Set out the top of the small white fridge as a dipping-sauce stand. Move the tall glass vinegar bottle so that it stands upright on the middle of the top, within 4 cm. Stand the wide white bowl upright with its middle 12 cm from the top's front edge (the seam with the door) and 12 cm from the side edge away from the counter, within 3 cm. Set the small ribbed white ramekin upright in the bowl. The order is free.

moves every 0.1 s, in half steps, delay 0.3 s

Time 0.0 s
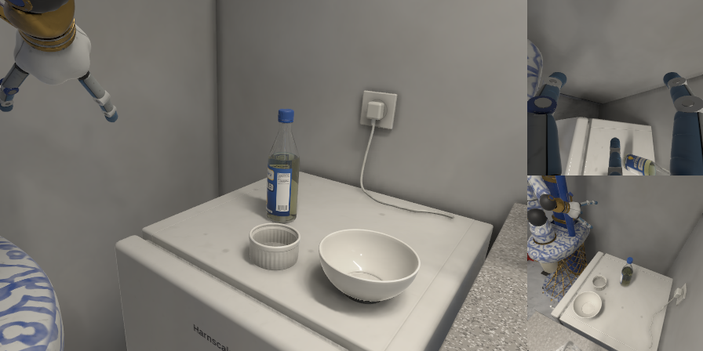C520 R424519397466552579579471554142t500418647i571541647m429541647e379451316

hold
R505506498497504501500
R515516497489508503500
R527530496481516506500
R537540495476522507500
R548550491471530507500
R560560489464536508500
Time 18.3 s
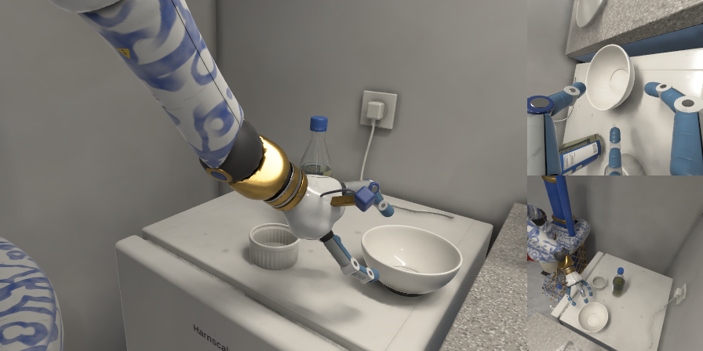C520 R539570371574561528443579479093t500445647i547528646m453527647e460477302

R513520505
R510516503
hold
hold
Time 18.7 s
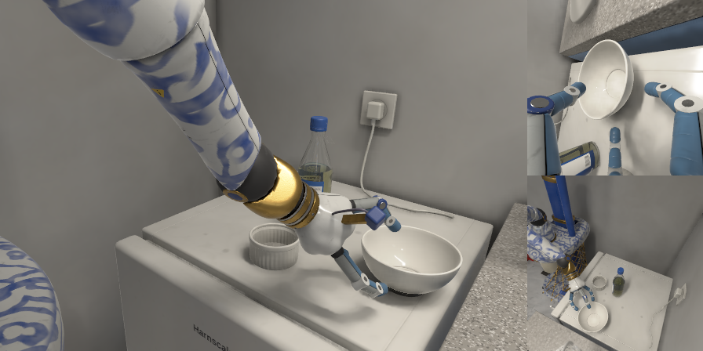C520 R543577372574561529443579477093t500445647i547528646m453527647e465483303

hold
hold
R500500500t500511500i492495500m508495500
Rt500522501i486492501m515491501
Rt500519502i488493502m513493502
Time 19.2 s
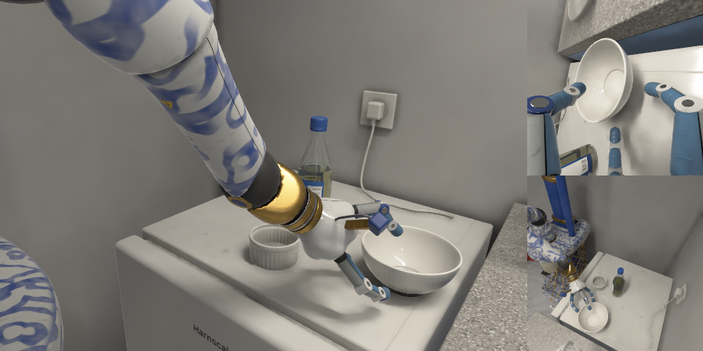C520 R543578373574561529443579477093t500445647i547528646m453527647e466485303

Rt500523498i482489497m519489496
Rt500524496i481489496m520489495
Rt500524494i482490495m519489494
Rt500522493i482490493m517490492
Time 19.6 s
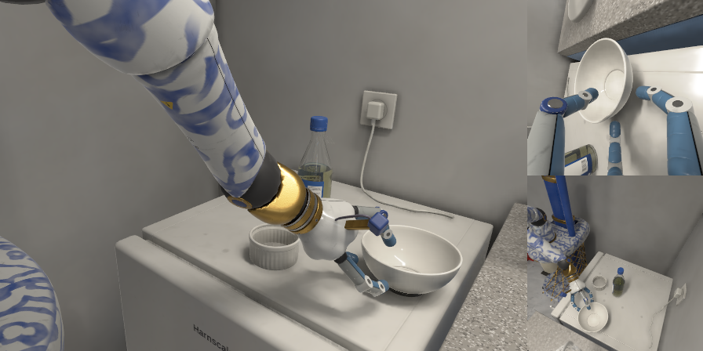C520 R543578373574561529443579477053t500470648i532519647m469518647e466485303

Rt500521491i483489490m517489490
Rt500521491i485487490m515487490
R500496500501500498500t500521491i488487492m513486491
Rt500522489i490486493m510485492
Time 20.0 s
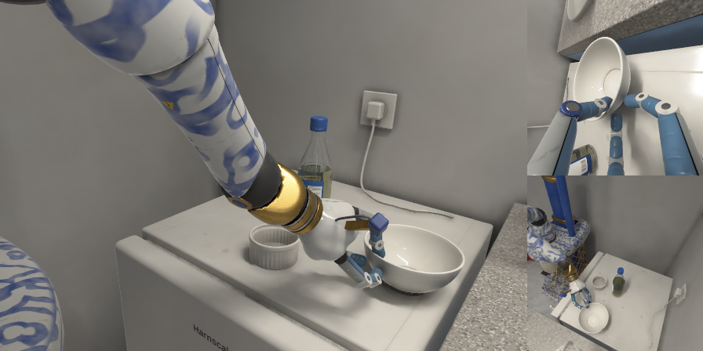C520 R543578373574561528443579477018t500490644i516514643m484514643e466485303

Ri491486493
hold
hold
hold
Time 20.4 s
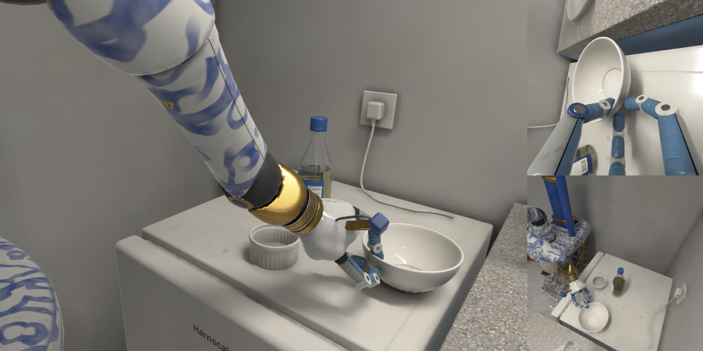C520 R543578373574561529443579478016t500494645i515515643m485515643e466485303

R498494499
hold
hold
hold
R495484502
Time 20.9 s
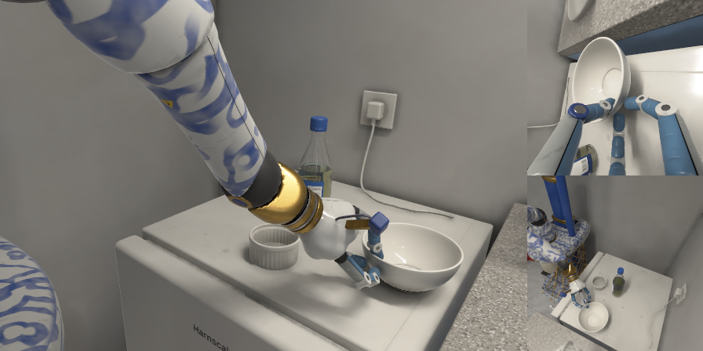C520 R543578372574561529443579477016t500494645i515515643m486515643e465484303

R488466505
R477450508
R466442509
R450436510501498498500
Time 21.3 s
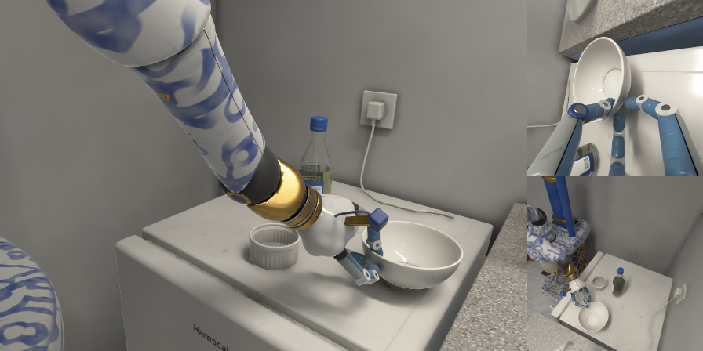C520 R542574373574561529443579478016t500494645i515515643m486515643e463482304

R435432511501496498500
R423430513500494500500
R416430517500494500500
R414434522501496498500
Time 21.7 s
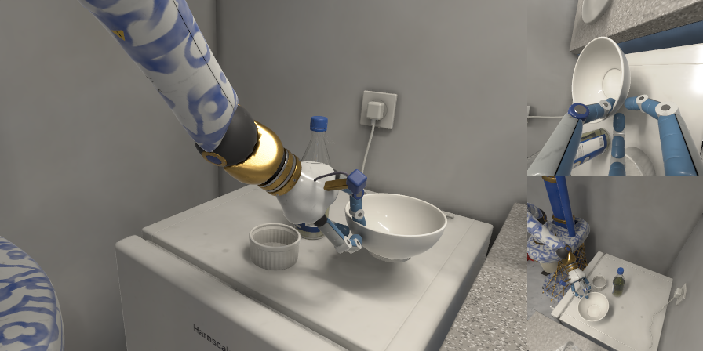C520 R532562375574561530444579477016t500494645i515515643m486515643e452469306

R411442527501496498500
R407454534500494500500
R407464543500494500500
R408478553501494498500
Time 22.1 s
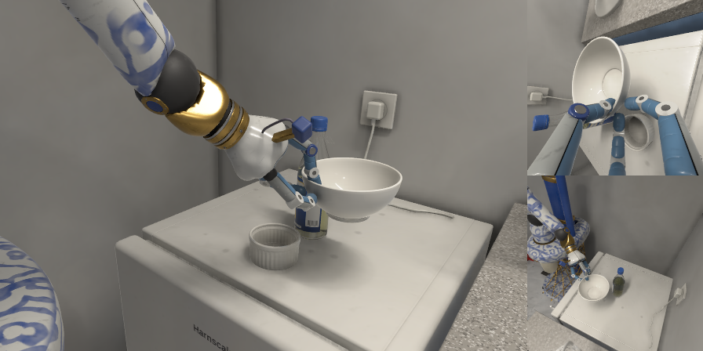C520 R513548380572561533445579475016t500495645i515515643m486516643e431456311

R412494560501492498500
R415512566500492500500
R420526569502494501500
R428536573503494499500
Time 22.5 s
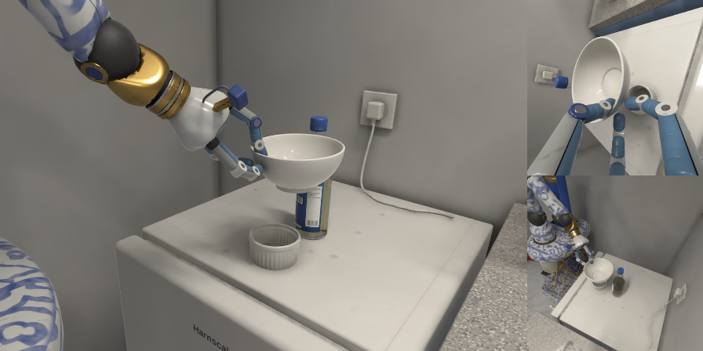C520 R494544390571561536446580472016t500495645i515515643m486516643e414451319

R435544572501494498500
R443552565501494498500
R452556552503494499500
R462558537
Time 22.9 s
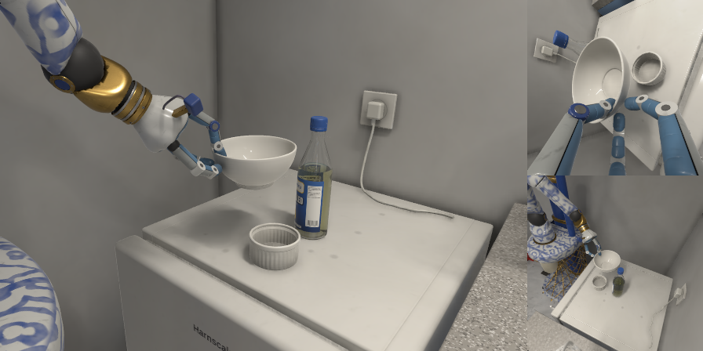C520 R478551405569561539447579470016t500495645i515515643m486516643e429455324

R472558523
R479552514
R482544509
R486534504
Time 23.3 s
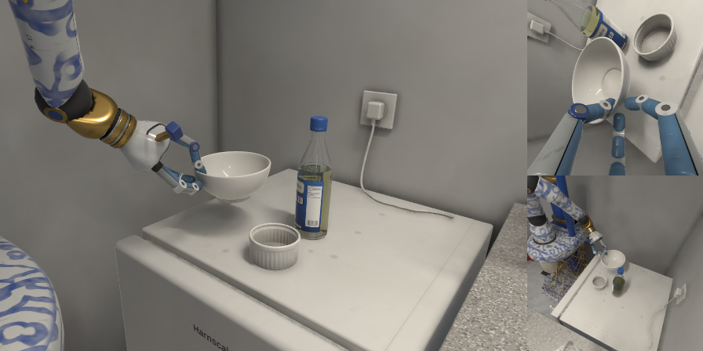C520 R470564414568561541448580469016t500495645i515515643m486516643e445466336

R491526504
R495514502
hold
hold
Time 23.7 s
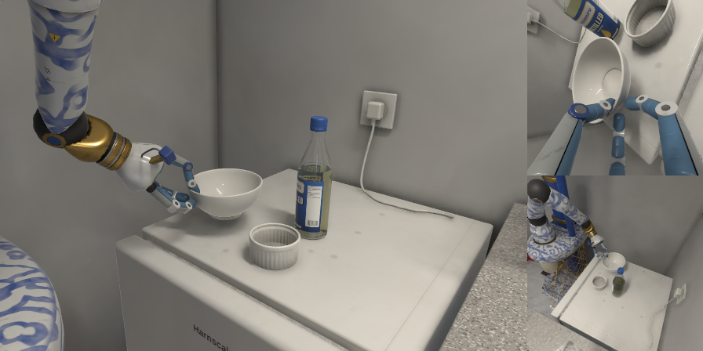C520 R467572416568561541448580469016t500495645i515515643m486516643e450473343

hold
R502504501499498502500
R502512501497500505500
R503518499497500505500
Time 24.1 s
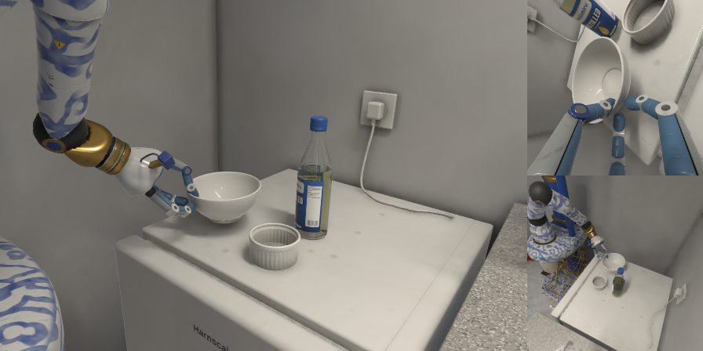C520 R467573416568561541448579469016t500495645i515515643m486516643e451474344

R503520499
R501518498500500500500
R500512500
hold
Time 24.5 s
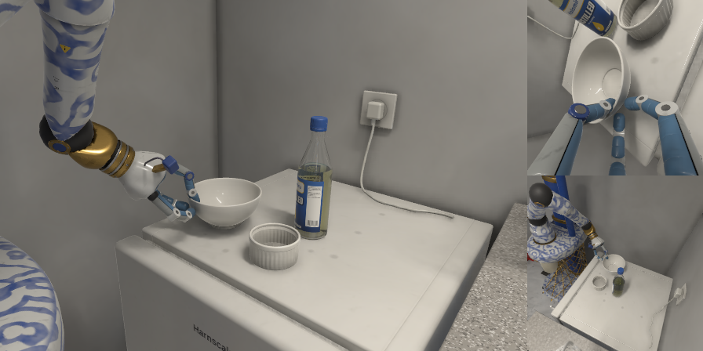C520 R467577416566564540445577467016t500495645i515515643m486516643e453476344

R498500499
hold
hold
hold
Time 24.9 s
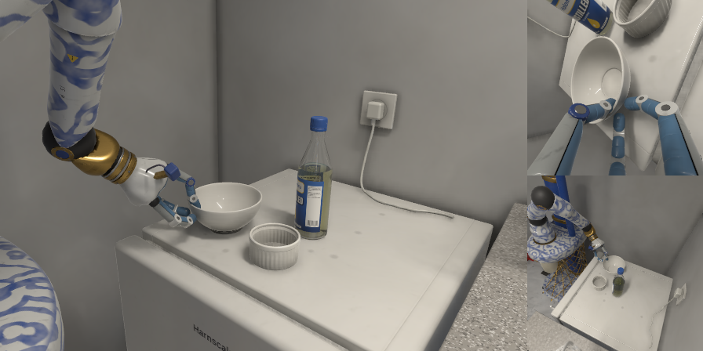C520 R467579416566564540445577467016t500495645i515515643m486515643e454477345

hold
hold
R500500500
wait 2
Rt500501498i505501499m496501499
Rt500487500i511506500m489506500
Rt500485500i510505498m490505498
R498502499499500502500t500486499i511507499m489507499
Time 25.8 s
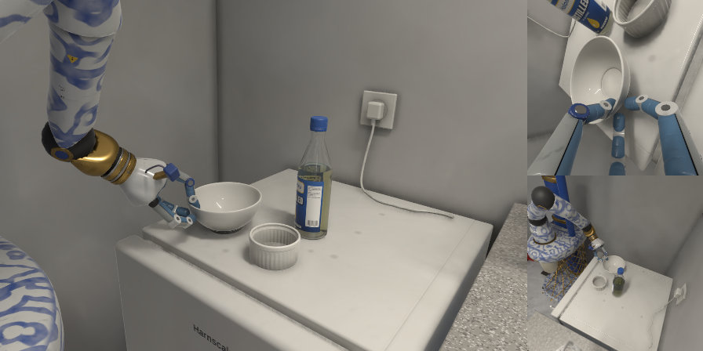C520 R467579416566564540445577467016t500495645i515515643m486516643e454477345

Rt500479502i517508502m482507502
Rt500475503i515505504m484505504
Rt500474502i510501504m489501504
Rt500480499i504499502
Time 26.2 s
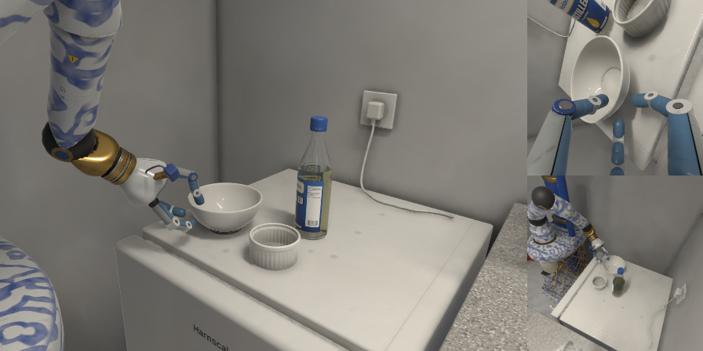C520 R467579416565565539444576467051t500475645i530523642m471523642e454477345

Rt500489499
hold
Ri500499501m500499501
hold
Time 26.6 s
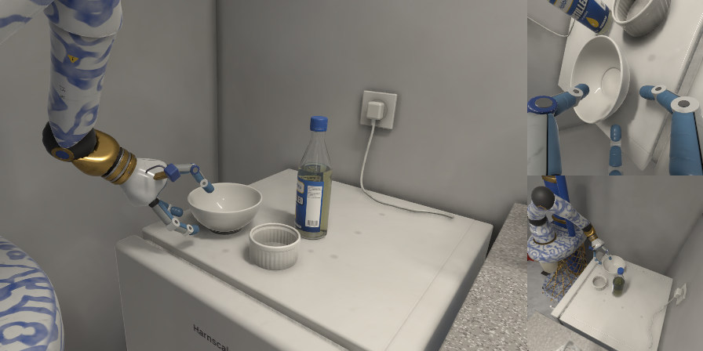C520 R467579416565565539444576467082t500447646i540524646m460524646e454477345

R500496500t500501500i506502500m494503500
R496482498t500495500i510506500m490506500
R494462494t500489500i514508500m486508500
R489442492t500489500i512507500m488507500
R491428491502496501500t500493500
R510430490509482509500
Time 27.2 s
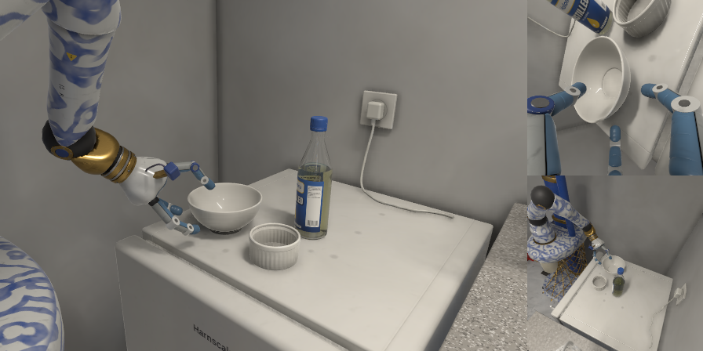C520 R467577415565565539444576467095t500443647i547527647m453528647e452474343

R533444488514468516500
R552470487512456520500
R564490486508448520500
R570500483501444516500
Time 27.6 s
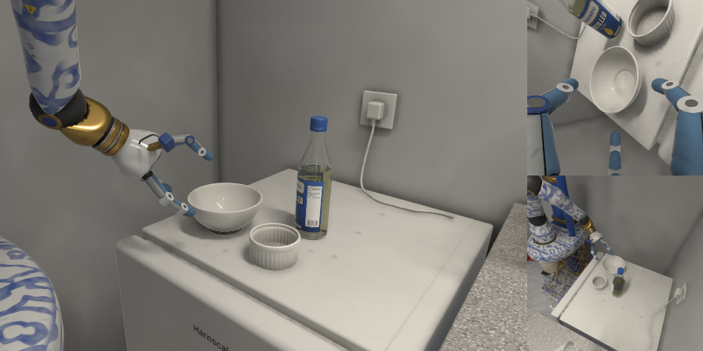C520 R467563414559565548444576466115t500434647i557533647m443533647e442462326

R573502478489442512500
R571502477477446508500e481486540
R569498476469452504500e480488571
R566498469458460503500
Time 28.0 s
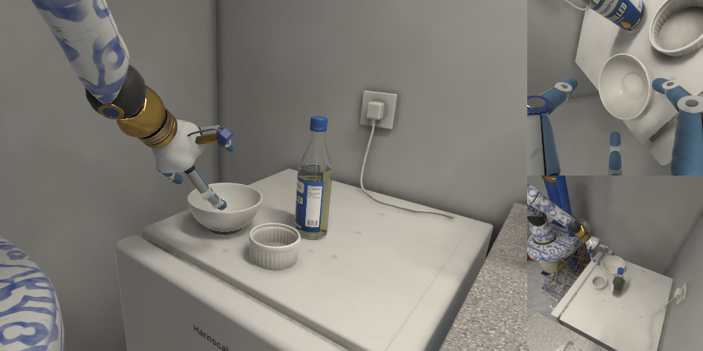C520 R480561411529570565451570447116t500434647i557533647m443533647e444463313

R562496469452466502500
R556498471448476500500
R553500474447484497500
R544500476450490496500
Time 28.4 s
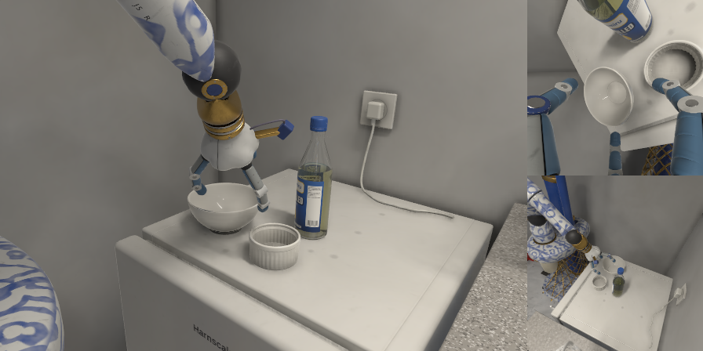C520 R493561406506585552472551419116t500434647i557533647m443533647e442462327

R537502481456494497500
R528516485464496499500
R521530491471496498500
R512536495483498498500
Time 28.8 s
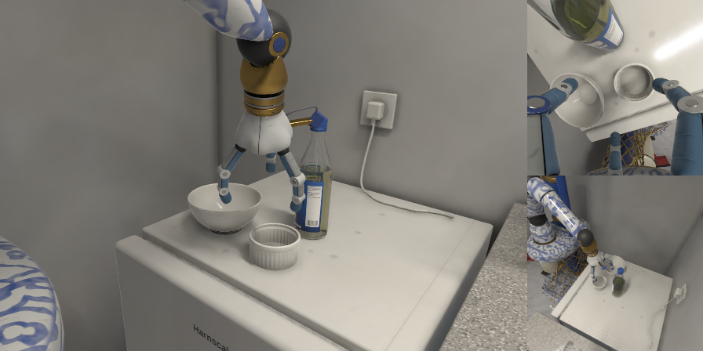C520 R503561399503598519483519403116t500434647i557533647m443533647e445468340

R503532499494500499500
R498520499
hold
hold
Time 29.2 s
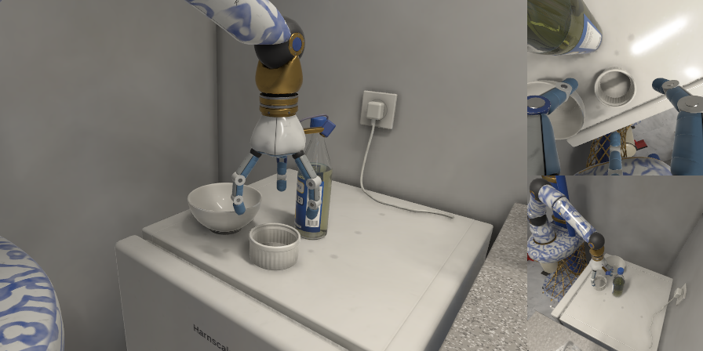C520 R507567397503600502485503401116t500434647i557533647m443533647e449473346

R500500500
R500504500
R499518502
R499536502
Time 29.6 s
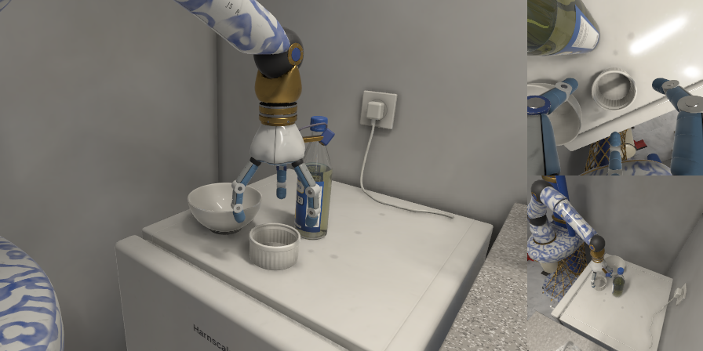C520 R507568397503600502485503401116t500434647i557533647m443533647e449473346

R498546504
R498548504
R497540501500500500500
R500528500
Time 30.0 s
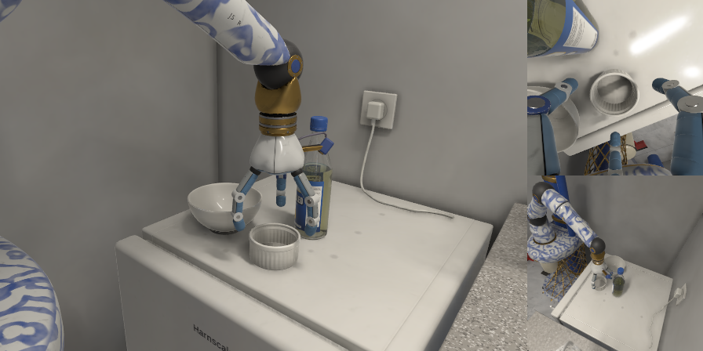C520 R507575397503600502485503401116t500434647i557533647m443533647e451475348

R500514500
hold
hold
hold
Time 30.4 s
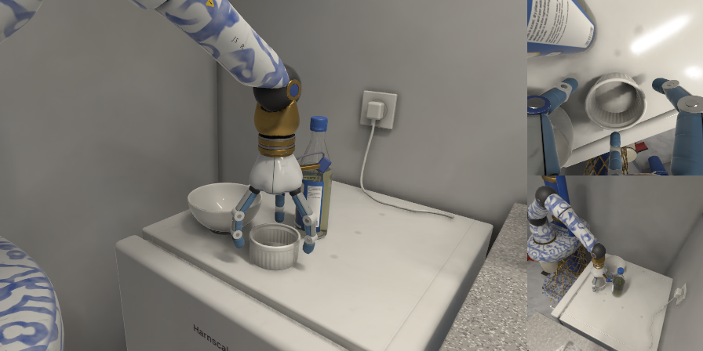C520 R507581397503600502485502401116t500434647i557533647m443533647e453478349

Rt500513501i489494501m511493501
hold
Rt500511501i489494501m511493501
Rt500507499i491495500m509495500
Rt500505499i493496499m507496499
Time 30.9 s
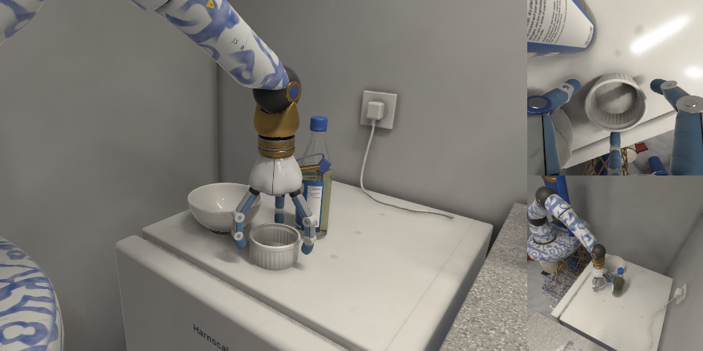C520 R507581397503600502485503401098t500444648i550529647m451528647e453478349

Ri494496499m508496499
Rt500504499i493496499m510495499
Rt500506498i490495499m511495499
Rt500508498i488495499m512495499
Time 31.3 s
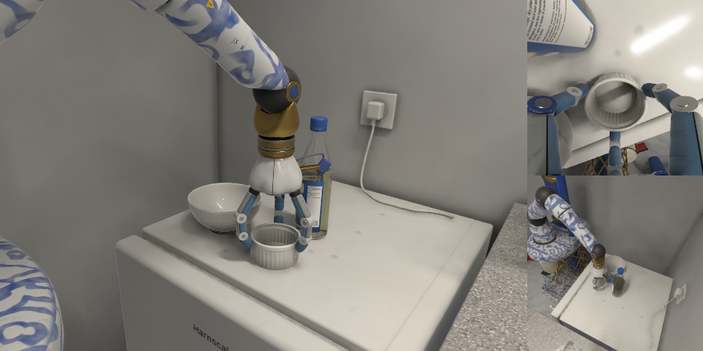C520 R507581397503600502485503401085t500450647i544525647m456525647e453478349

Rt500509498i488496499
Rt500509499
Rt500509500i488496499
R498496499
R497484501
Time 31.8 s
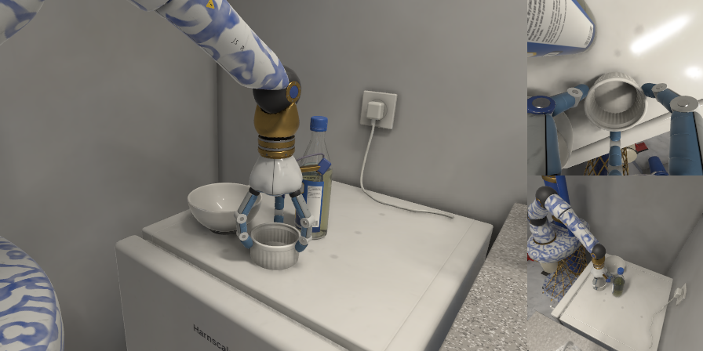C520 R507581397503600502485502401083t500451646i543525647m457525647e453478349

R495466504
R492450507
R488436510500498500500
R475426514500494500500
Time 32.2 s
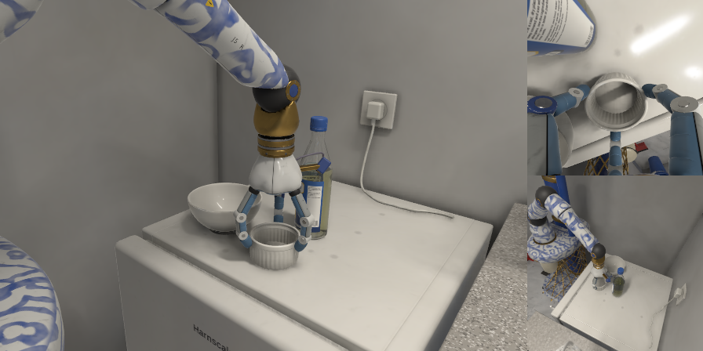C520 R507579398503600502485503401083t500452646i543526647m457526648e451477349

R458422519500490500500
R444426529499486502500
R437436541499482502500e468476497
R443462556500478500500
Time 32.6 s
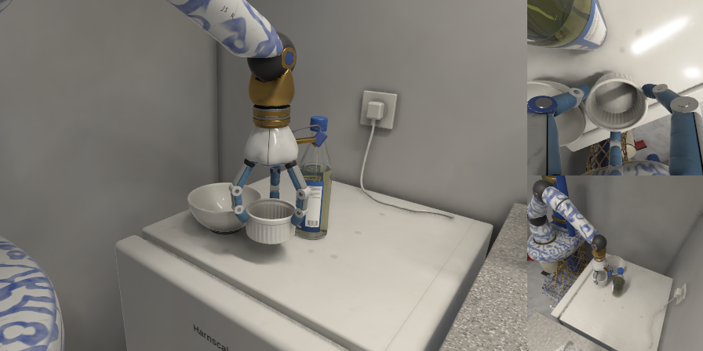C520 R502566400503600503488503401083t500452646i543526647m457526648e445470347

R454490566500478500500
R467512566499482502500
R477522560499486502500
R481524549500490500500
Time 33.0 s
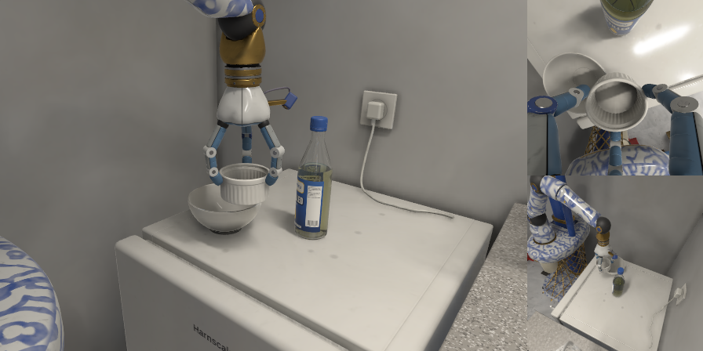C520 R490555410503600503502503400083t500452646i543526647m457526648e440468349

R481520540503492499500
R482514529
R484508521
R490504510500500500500
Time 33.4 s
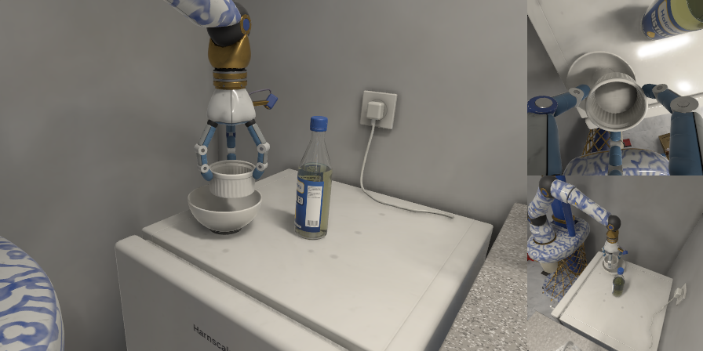C520 R485560422502600502511502401083t500452646i543526647m457526648e441472356

hold
hold
hold
R500510500
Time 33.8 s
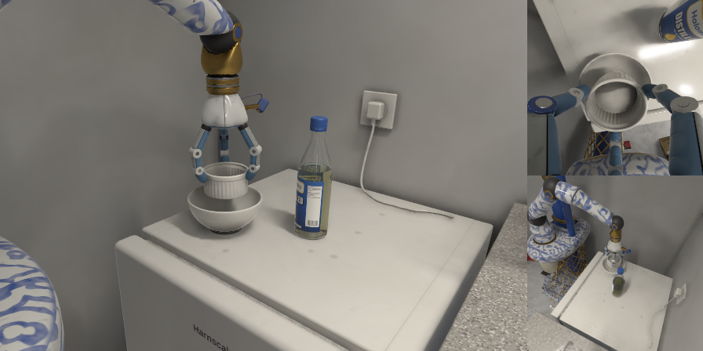C520 R482562425502600503513502401083t500452646i543526647m457526648e441473358

R499522502
R499534502
R498540504
R499542502
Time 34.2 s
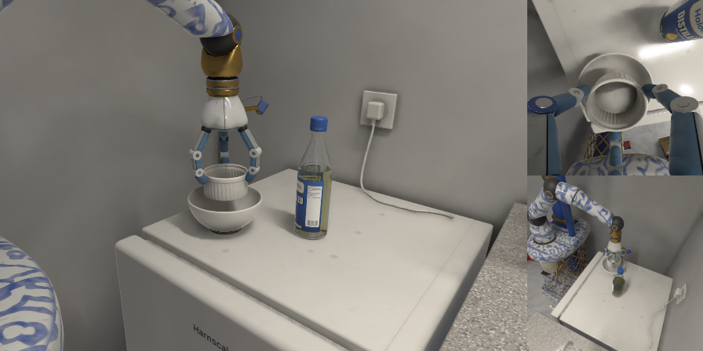C520 R482564425502600503513502401083t500452646i543526647m457526648e441474358

R500540500
R498532499
R498526499
R500520500
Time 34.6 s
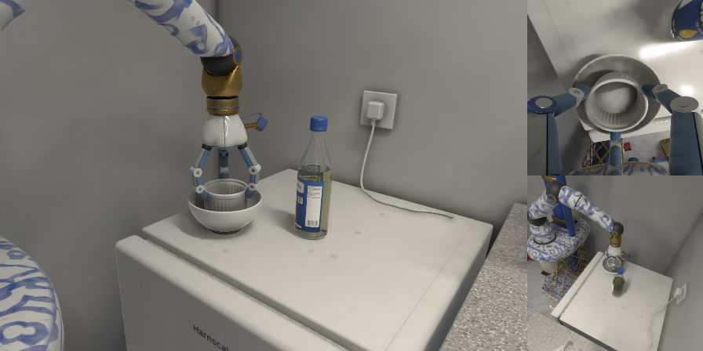C520 R482573426502600503513502401083t500452646i543526647m457526648e443477361

R501514498
hold
hold
hold
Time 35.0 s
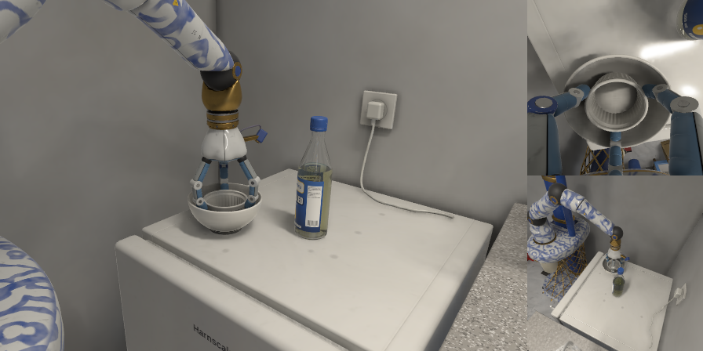C520 R482578426502600503513503401083t500453646i543526647m456526647e444479362

Rt500493500i506503500m497502500
Rt500490500i509505500m496503500
Rt500488499i511506499m495503500
R500502500t500498500i503502500m498501500
R500500500t500503500i499499499m500499499
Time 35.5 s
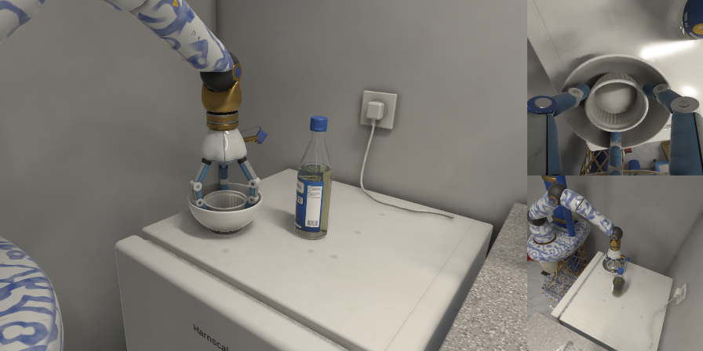C520 R482578426502600503513503401091t500447646i547529647m454528648e444479362

Rt500507500i495497499m501498499
Ri494496499m502498499
Rt500501500i497498500m501499500
Ri500500501m500500501
Rt500498500i502501501
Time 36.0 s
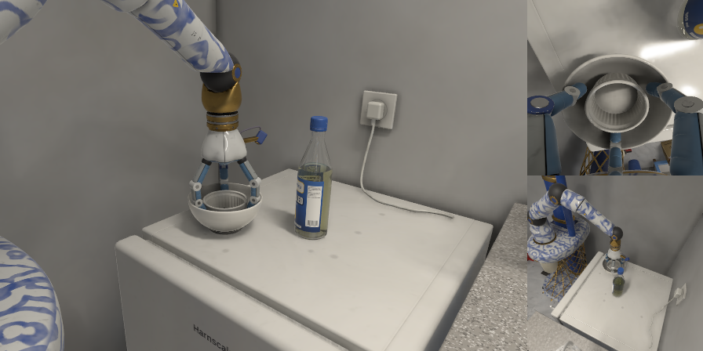C520 R482578426502600503513502401089t500450646i546528646m454527647e444479362

R500500500
hold
R500498500t500495500i502500499m498501499
R500482500t500490500i507503499m493504499
R501462498t500485500i511506499m489506499
R500440496501500498500t500484500i514508500m486508499
R504430493506496494500t500478499i515508500m485509500
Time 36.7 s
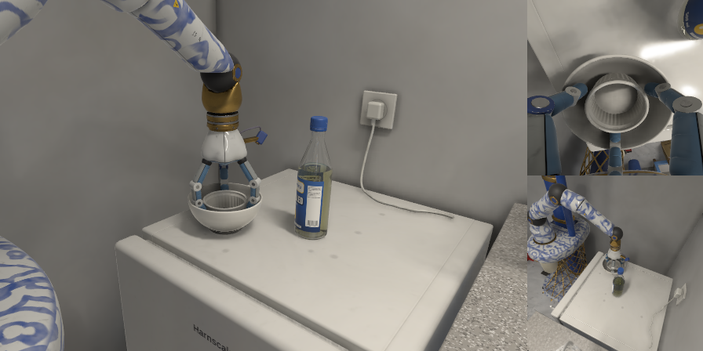C520 R482577426502600503513503401096t500444646i548528647m452528647e444478361

R515438476514486482500t500484500i514508500m486508500
R527454458522478471500t500493501m491505500
R535466446524472463500t500497500
R538474445524470459500t500499500
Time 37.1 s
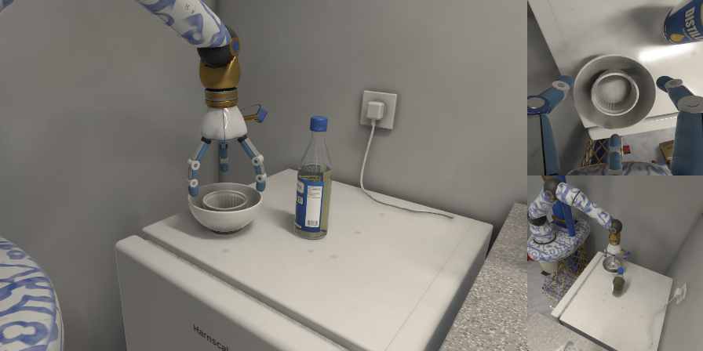C520 R484564424508599508517507402141t500420646i567539647m433539647e439470355

R542476446523472456500
R546474447523474453500
R547470455518476453500
R547470459515480454500
